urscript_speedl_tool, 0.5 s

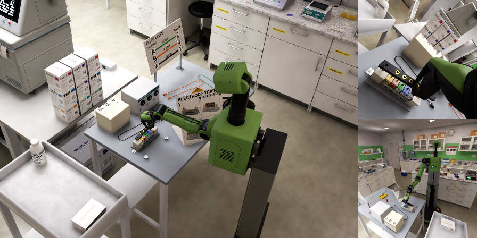R -129 1592 1642, 8 98 17, -82 -4 58, 7, tips 15 32 124, 16 63 125, 7 45 63, -10 43 56. Base. Camera 2586, 2 68 73, 100 -3 0

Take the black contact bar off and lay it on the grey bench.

speedl(in_tool([0.043, -0.175, 0.036, -0.09, 0.20, 0.11]), a=5)
rq_move(255)
set_thumb([0.000, 0.000, 0.000])
set_index([0.000, 0.000, 0.000])
set_middle([0.000, 0.000, 0.000])
set_ring([0.000, 0.000, 0.000])
set_base([0.000, 0.000, 0.000])
